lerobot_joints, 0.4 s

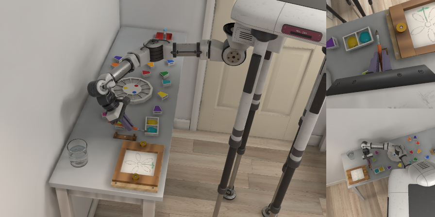R joints -15 84 -90 70 -63 102 -110, 519 441 61, -54 -19 -82, -32 95 -1, 9. Torso joints 666. Base. Camera -74 1442 1099, 32 -71 -63, -89 -44 5
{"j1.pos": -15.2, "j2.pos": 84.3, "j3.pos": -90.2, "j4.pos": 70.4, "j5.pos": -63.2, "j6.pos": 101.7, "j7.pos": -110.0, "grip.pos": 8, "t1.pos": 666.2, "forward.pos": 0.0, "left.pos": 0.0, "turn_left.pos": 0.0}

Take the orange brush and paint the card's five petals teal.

{"j1.pos": -7.8, "j2.pos": 90.5, "j3.pos": -90.7, "j4.pos": 90.6, "j5.pos": -71.9, "j6.pos": 92.4, "j7.pos": -97.3, "grip.pos": 0, "t1.pos": 666.2, "forward.pos": 0.0, "left.pos": -0.2, "turn_left.pos": 0.0}
